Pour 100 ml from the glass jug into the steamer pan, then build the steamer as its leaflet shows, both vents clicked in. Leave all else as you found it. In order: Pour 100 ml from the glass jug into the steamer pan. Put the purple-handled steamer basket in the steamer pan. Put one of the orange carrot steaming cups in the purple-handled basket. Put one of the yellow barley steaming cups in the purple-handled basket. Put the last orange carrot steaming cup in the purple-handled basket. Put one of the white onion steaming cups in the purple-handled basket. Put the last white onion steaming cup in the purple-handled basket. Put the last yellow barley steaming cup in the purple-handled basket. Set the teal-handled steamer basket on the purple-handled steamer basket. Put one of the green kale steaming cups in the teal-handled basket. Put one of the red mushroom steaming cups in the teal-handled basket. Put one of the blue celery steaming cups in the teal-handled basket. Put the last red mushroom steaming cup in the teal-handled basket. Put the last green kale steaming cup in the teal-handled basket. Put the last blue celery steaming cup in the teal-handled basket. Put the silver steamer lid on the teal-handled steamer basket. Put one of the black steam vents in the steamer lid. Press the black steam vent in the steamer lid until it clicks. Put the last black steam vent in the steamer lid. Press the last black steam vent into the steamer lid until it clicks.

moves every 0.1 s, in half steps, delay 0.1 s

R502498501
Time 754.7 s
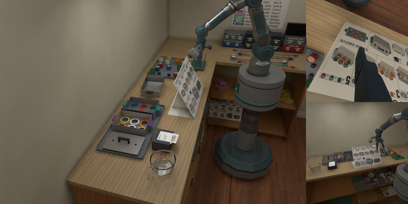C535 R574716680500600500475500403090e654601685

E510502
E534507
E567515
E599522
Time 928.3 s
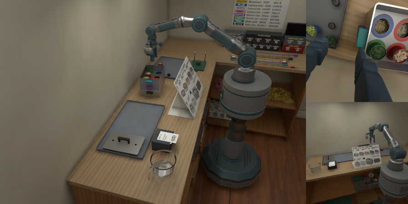C535 R490726732500600500464500407058e576641696

B499449500
B499459500
B499472499
B500487499
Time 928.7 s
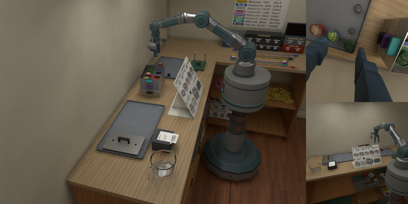C535 R497726752500600500464500407058e583641716

hold
hold
hold
hold
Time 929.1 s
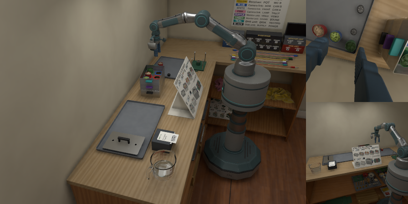C535 R497726752500600500464500407058e584641719

hold
hold
hold
R514520525500486500500
R524544551500470500500
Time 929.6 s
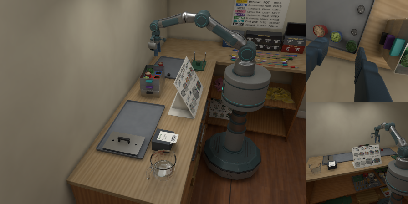C535 R497726753500600500464500407058e584641719

R528560564500464500500
R527562563500462500500
R526562560500462500500
R527564557500462500500
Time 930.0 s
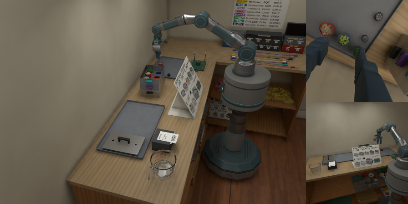C535 R502738765500600500488500401058e584645726

R526564557500462502500
R524562557500464502500
R523556551502468500500
R520546540502474500500
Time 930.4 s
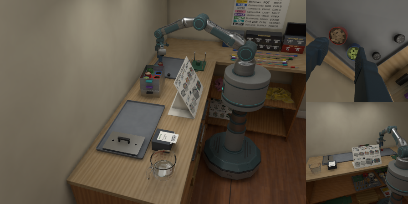C535 R507752778500600499516499401058e584653734

R512524521502484500500
hold
R501496496
hold
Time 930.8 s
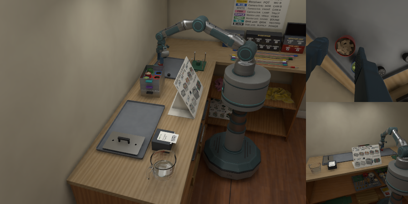C535 R509759784500600500529500404058e584657738

R501502498
R501526498
R502550499
R502548501
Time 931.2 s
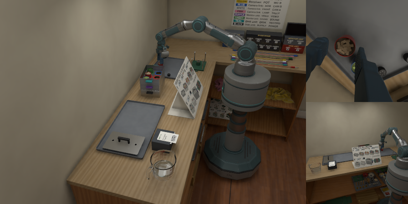C535 R509761784500600500529500404058e584658738

R502530501
R502510499
hold
R501496498
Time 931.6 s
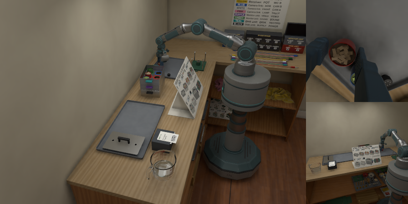C535 R509769784500600500529500404058e582663739

R501496498500500500483
hold
hold
hold
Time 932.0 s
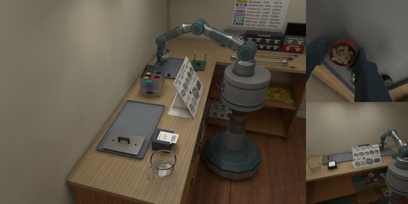C535 R509769784500600500529500404058e582663739

hold
hold
R501498496500500500493
R501498496500500500504
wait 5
R502480499
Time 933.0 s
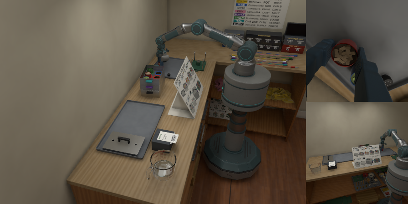C535 R509769784500600500529500404047e582663739

R502462499
R502444499
R502438492
R499430470
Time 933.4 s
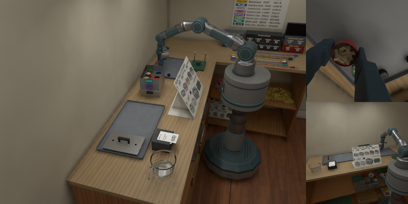C535 R509761784500600500529500404047e583659738

R496428444
R492432422
R491440412
R490446409
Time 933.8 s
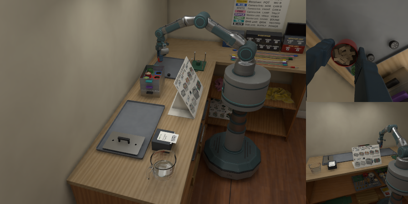C535 R508747772500600501529501404047e585648731

R490446409
R493446408
R493446408
R491450405498502499500
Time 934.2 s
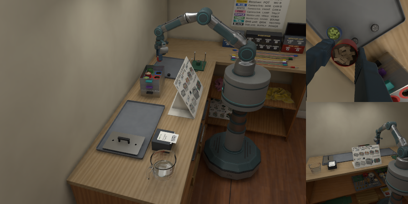C535 R505736752500600501529501404047e587637720

R492458403
R492466402
R490472399
R490482399
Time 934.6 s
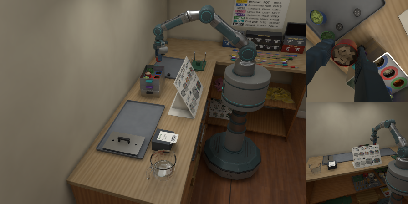C535 R503728731500600500528500404047e589631710

R491490397
R491494397
R491496397499500502500
R491498397
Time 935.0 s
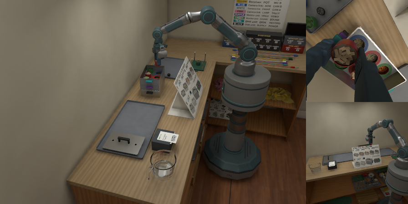C535 R500726709500600500528500404047e589629699

R492498400
R493496417
R496496436
R499498466
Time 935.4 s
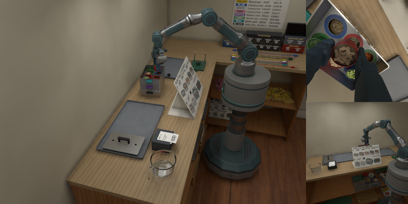C535 R498727689500600500528500404047e588629689

hold
hold
hold
hold
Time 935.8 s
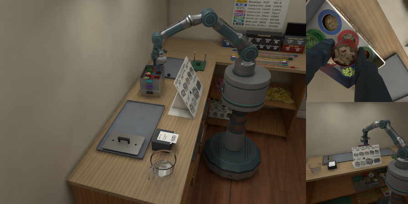C535 R497727687500600500528500404047e587629688

hold
R503496503
R505496506
hold
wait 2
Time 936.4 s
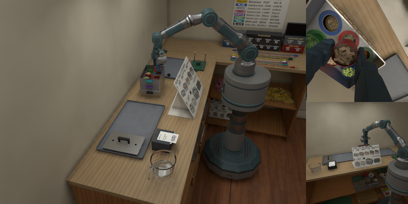C535 R498727687500600500528500404047e587629688

R501506504
R500518506
R500544506
R501562502
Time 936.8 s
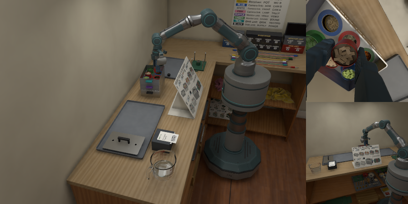C535 R497730688500600500528500404047e586630688

R504558501
R504538501
R504522501
R504516501
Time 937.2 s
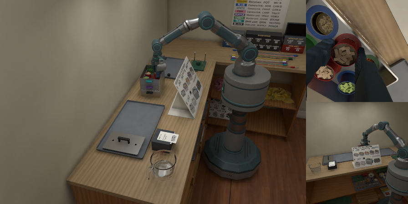C535 R497741688500600500528500404047e583634688

hold
R504500501
hold
hold
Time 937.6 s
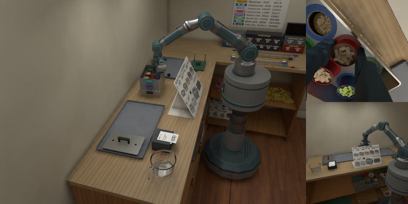C535 R497743688500600500528500404047e583635688

R502498501500500500510
R502498501500500500508
hold
hold
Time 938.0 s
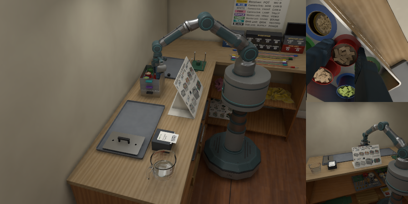C535 R497743688500600500528500404052e582635688

hold
hold
R504494501
R504490501
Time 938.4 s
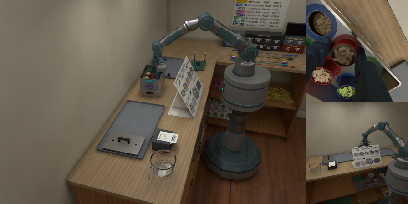C535 R497743688500600500528500404055e582635688

R504470499
R502438499
R502414515500498500500
R500410544500492500500
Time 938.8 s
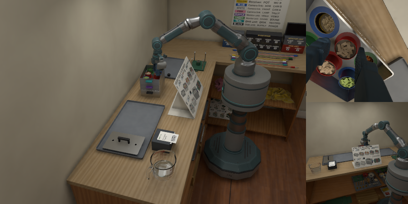C535 R497734688500600500528500404055e584633688

R496428574500486500503
R496456597501484498500
R494478611501482498500
R494490614500480500500
